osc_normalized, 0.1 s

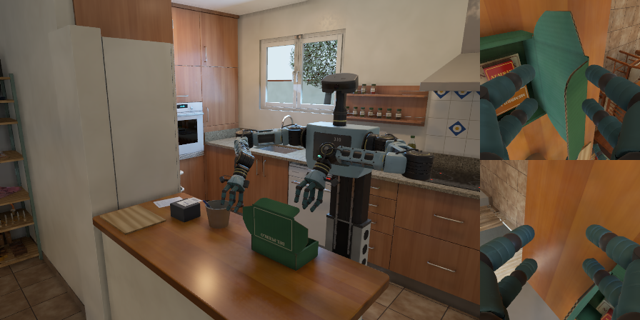R 616 -170 1129, 63 22 -74, -70 -24 -67, 45, tips 18 -30 132, 19 31 131, -19 31 131, -19 -31 131. L 500 125 1185, 60 -5 -80, 80 -6 60, 44, tips 19 30 131, 19 -30 131, -19 -30 131, -19 30 131. Base. Camera 1469 779 1627, -68 -70 -23, -72 69 -1

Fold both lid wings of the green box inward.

[-0.001, 0.002, 0.001, 0.000, 0.000, 0.000, 0.19, 0.000, 0.000, 0.000, 0.000, 0.000, 0.000, 0.000, 0.000, 0.000, 0.000, 0.000, 0.000, 0.060, 0.104, -0.033, 0.001, -0.013, -0.039, 0.21, 0.000, 0.000, 0.000, 0.000, 0.000, 0.000, 0.000, 0.000, 0.000, 0.000, 0.000, 0.000, 0.000, 0.000, 0.000]
